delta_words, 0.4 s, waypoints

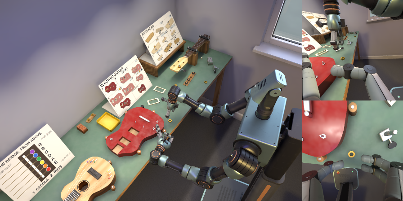R 55 1415 1137, -11 99 5, 46 1 89, 36, tips 0 -27 129, 12 26 131, -12 26 131. L 50 1386 955, 44 18 88, 86 20 -47, 56, tips 0 -28 107, 12 -102 130, -12 -100 131. Base. Camera 1497, -4 74 67, 100 6 0

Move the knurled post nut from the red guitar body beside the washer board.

R down 55 near 7 tipnear 2 ccw 21 tipright 7 open 1t500500500i500500500m500500500 L right 0 open 1t500500500i500500500m500500500 B500500500
